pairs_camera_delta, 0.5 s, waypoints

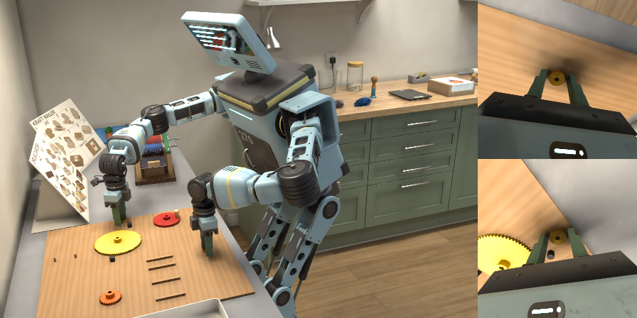R -415 211 1656, 4 93 36, 13 -36 92, 41. L -98 275 1459, 3 93 36, 34 33 -88, 41. Base. Camera 1620, -4 -93 -36

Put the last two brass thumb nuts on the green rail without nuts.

R: position x=+0 y=+0 z=+0 rotation rx=+0.0 ry=+0.0 rz=+0.1 grip=-41 | L: position x=+0 y=+0 z=+0 rotation rx=+0.0 ry=+0.0 rz=+0.1 grip=-41 | base forward=+0 left=+0 turn_left=+0.0
